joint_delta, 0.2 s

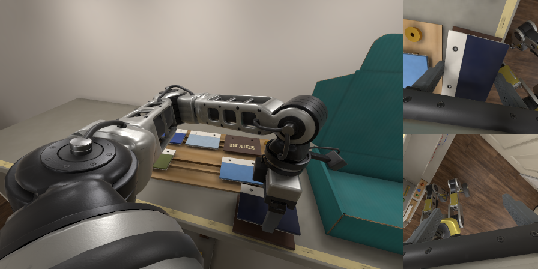R joints 18 133 18 112 -36 103 -152, 252 -315 329, 0 0 -100, 0 -100 0, 110. L joints 74 52 -69 131 -91 103 27, 327 178 62, 0 0 -100, -76 -65 1, 89. Torso joints 340. Base. Head 57 34. Camera 88 74 392, 45 69 -56, 84 -55 0

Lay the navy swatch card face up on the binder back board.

L473504482501462479493495 B500500500
